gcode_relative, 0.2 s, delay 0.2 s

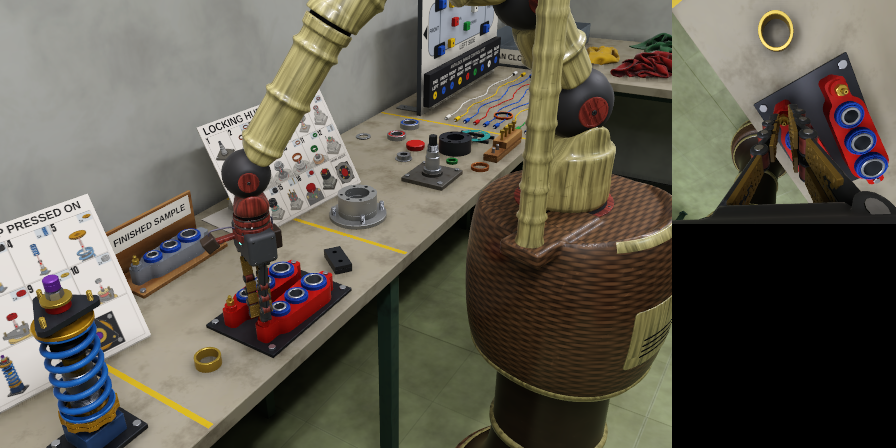R 306 532 77, 0 0 -100, 98 -21 0, 12. Base. Camera -576 1043 799, 69 -54 -48, -64 -77 -5

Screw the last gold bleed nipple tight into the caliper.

G91 G1 X0.0 Y0.0 Z0.0 A0.0 B0.0 C0.0 S22.3
